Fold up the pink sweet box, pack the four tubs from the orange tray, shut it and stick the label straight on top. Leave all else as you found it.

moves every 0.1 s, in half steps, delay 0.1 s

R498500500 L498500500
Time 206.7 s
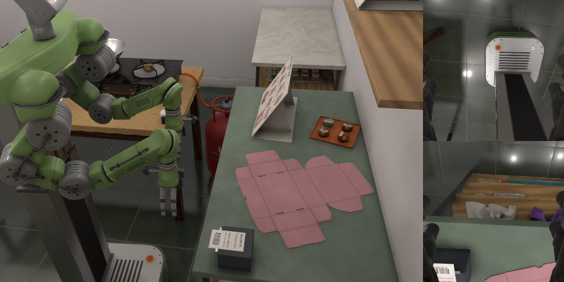C537 R455737488500600500509500600126t518426647i518574647m482574647r482426647e384697471 L456729554500600500491500400126t518574647i518426647m482426647r482574647e385692570

R498494500 L498494500
R498480500e500480500 L498480500e500480500
R498464500e500466500 L498466500e500466500
R498460500e500462500 L498460500e500462500
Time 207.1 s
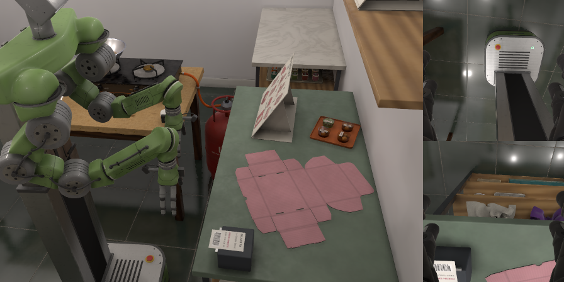C537 R455734488500600500509500600126t518426647i518574647m482574647r482426647e384695471 L456726554500600500491500400126t518574647i518426647m482426647r482574647e385690570

R498468500e500468500 L498466500e500468500
R498482500e500482500 L498482500e500482500
Re500492500
hold
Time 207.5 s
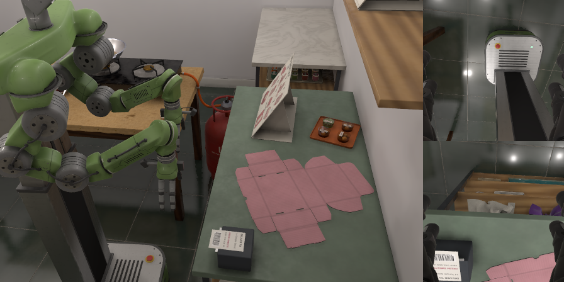C537 R455728488500600500509500600126t518426647i518574647m482574647r482426647e384688471 L455720555500600500491500400126t518574647i518426647m482426647r482574647e385684570

hold
hold
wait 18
R534492452476482484500 L534490554526500482500t500495500i500505500m500505500r500495500
R573482405452464468500 L567478608552502466500t500490500i500510500m500510500r500490500
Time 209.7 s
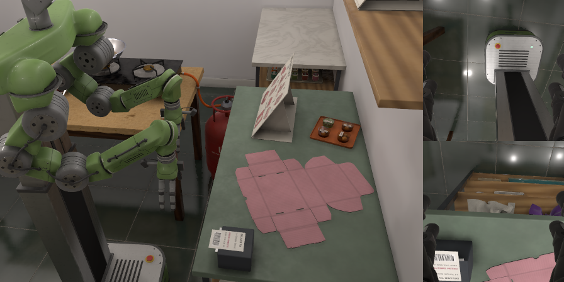C537 R455728488500600500509500600126t518426647i518574647m482574647r482426647e384688471 L455720555500600500491500400126t518574647i518426647m482426647r482574647e385684570

R587466391442458464500 L581460621560504458500t500488500i500512500m500512500r500488500
R587450391438458466500 L585442615560504456500t500490500i500511500m500511500r500489500
R585432395434458470500 L585422603560504452500t500493500i500511500m500511500r500489500
R581418403432460472500 L583406591558506450500t500495500i500511500m500511500r500489500
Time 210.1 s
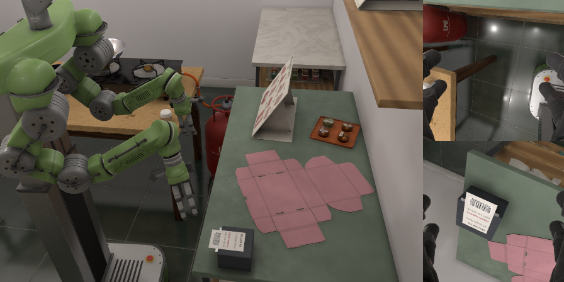C537 R474722465528590467485539591126t518426647i518574647m482574647r482426647e385690471 L473712580527588538495541409106t518561647i518439647m482439647r482561647e387689569

R575404413430462474500 L579390575556512448500t500495500i500511500m500511500r500489500
R569396420426464475500 L576378559556514448500t500494500i500511499m500511499r500489499
R562388434424466479500 L572368538554518446500t500493499i500511494m500511494r500489494
R556382448424468483500e498504498 L568360516554524446500t500492499i500512489m500512489r500488489
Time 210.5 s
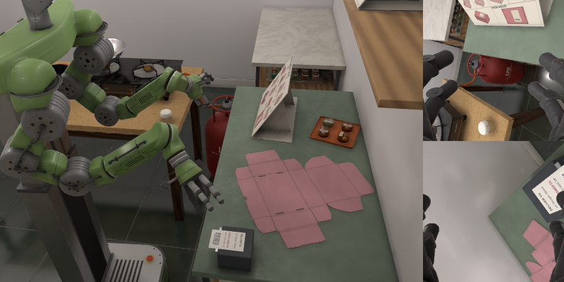C537 R491701445555558440474580554126t518426647i518574647m482574647r482426647e386693471 L492689597556551565510573433086t518554647i518452647m482452647r482548647e391695568

R548380462424470485500 L560358490554530448500t500491498i500512485m500512485r500488485
R540382476422472487500 L550358468554534450500t500491495i500504493m500504493r500496493
R534384492422474489500 L542364442552542454500t500491492i500503494m500503494r500497494
R530392508420474493500 L535374418554548458500t500491490
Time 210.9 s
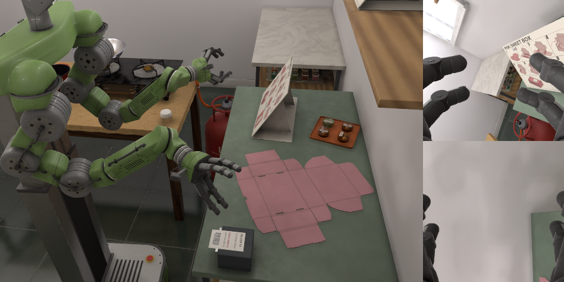C537 R503675436574516434476597497126t518426647i518574647m482574647r482426647e386694471 L506657596579501561529587460060t518543644i518467633m482467633r482533633e393700568

R526400524420476495500 L523394394554554462500t500496494
R522414534424478497500 L513416380552556470500t500497495e490494502
R514440532440482500500 L503450402540544480500t500498496
R506466526460488500500 L494476430528532488500t500497499i500503500m500503500r500497500
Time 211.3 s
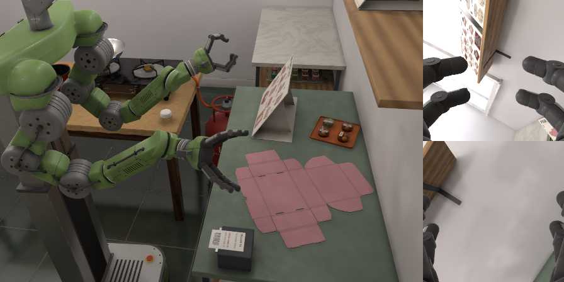C537 R510652441584480450484579441126t518426647i518574647m482574647r482426647e386694471 L513634574590463521541589481051t518535635i518468631m482468631r482532631e393700568

R502478524470490500500 L492492442522526494500t500496501i500508498m500508498r500492498
R502476524472492498500 L490492442520524494500t500499498i500499500m500499500r500501500
R504476522472492498500 L492494450516520494500i500497500m500497500r500503500
R504482516476494500500 L494496470
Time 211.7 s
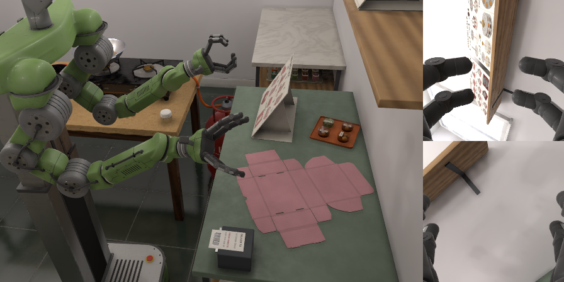C537 R512646446587468463489561421126t518426647i518574647m482574647r482426647e385694470 L512630559590456496543589488043t518531633i518472630m482472630r482528630e387691569

R500492508488496500500
hold
hold
hold
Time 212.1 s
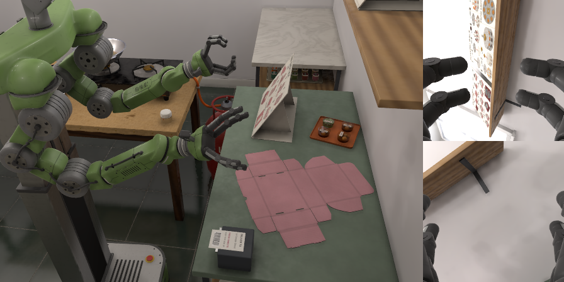C537 R513643449588464469491552415126t518426647i518574647m482574647r482426647e385693470 L512629555589455491544589490048t518532631i518468630m482468630r482532630e385685569

hold
hold
R494496500 L494498500
L494496500
hold
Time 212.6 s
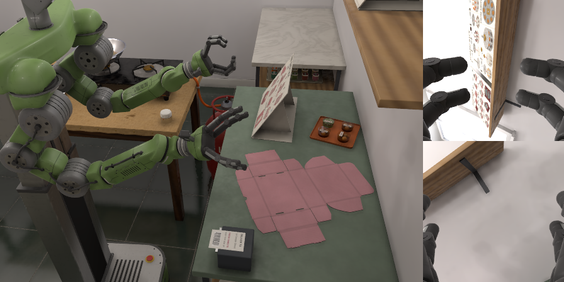C537 R512643449588464469492552415126t518426647i518574647m482574647r482426647e385693470 L512630555589455490544589490048t518532631i518468630m482468630r482532630e384685569

L496498500
hold
hold
L496496500502500498500
L494494498502500496500
